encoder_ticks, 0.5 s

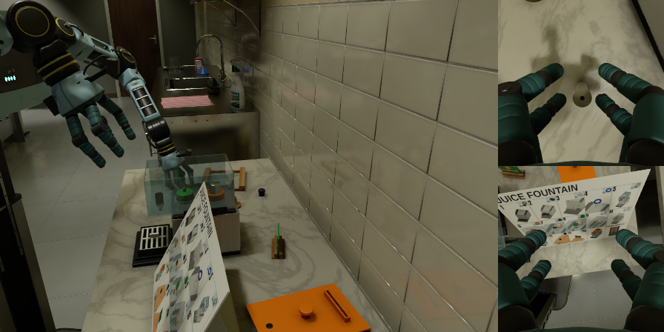R joints 89 79 -80 128 -102 75 -49, 471 -270 1209, 46 9 -89, 17 -99 -1, 69, tips 19 -42 131, 19 43 131, -19 43 131, -19 -43 131. L joints 35 68 -85 102 -146 35 -41, 403 314 850, 36 -8 -93, -21 -98 0, 34, tips 19 25 131, 19 -25 131, -19 -25 131, -19 25 131. Torso joints 874. Base. Camera 782 -868 1423, -11 92 -38, 99 12 -1
3059,2944,1136,3503,884,2907,1489,69,19,-42,131,19,43,131,-19,43,131,-19,-43,131,2447,2819,1083,3210,384,2446,1586,34,19,25,131,19,-25,131,-19,-25,131,-19,25,131,874,0,0,2048

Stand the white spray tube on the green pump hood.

3059,2944,1136,3504,884,2907,1489,69,19,-42,131,19,43,131,-19,43,131,-19,-43,131,2426,2783,1082,3156,360,2420,1596,34,19,25,131,19,-25,131,-19,-25,131,-19,25,131,874,0,0,2048
